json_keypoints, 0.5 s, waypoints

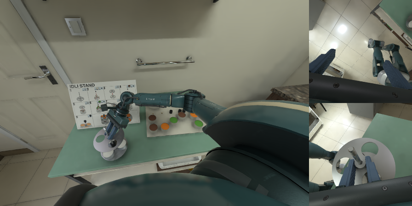R 457 -19 141, -15 69 -71, 98 22 0, 23. L 277 401 502, 0 0 -100, 0 -100 0, 110. Base. Head -34 41. Camera 99 -48 597, 62 -42 -66, -56 -83 0
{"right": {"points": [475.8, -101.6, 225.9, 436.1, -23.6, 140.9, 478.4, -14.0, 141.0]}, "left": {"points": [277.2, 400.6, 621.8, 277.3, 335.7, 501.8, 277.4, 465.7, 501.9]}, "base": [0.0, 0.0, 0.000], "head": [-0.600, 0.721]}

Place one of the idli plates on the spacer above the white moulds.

{"right": {"points": [476.2, -102.2, 170.9, 448.3, -21.5, 85.9, 468.0, -17.2, 86.0]}, "left": {"points": [277.0, 400.7, 621.8, 277.1, 335.8, 501.8, 277.2, 465.8, 501.8]}, "head": [-0.598, 0.721]}
